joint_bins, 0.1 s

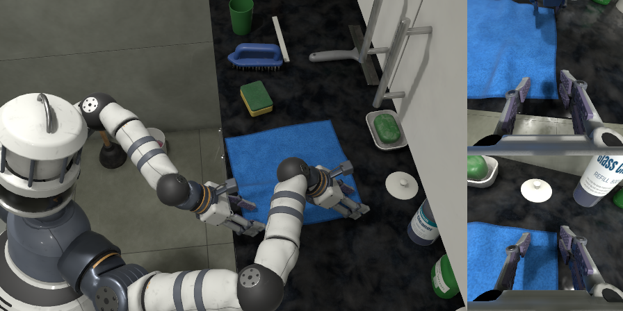R joints 154 55 44 94 69 70 73, 552 -454 928, 50 -47 -72, -59 -80 12, 54. L joints 131 -20 90 85 67 63 80, 365 -291 928, 49 -52 -70, -63 -77 13, 54. Torso joints 387. Camera -22 -597 1972, 40 36 -84, 64 -77 -3

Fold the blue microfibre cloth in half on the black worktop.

127 128 128 128 127 127 129 113 127 127 127 128 127 127 129 116 128
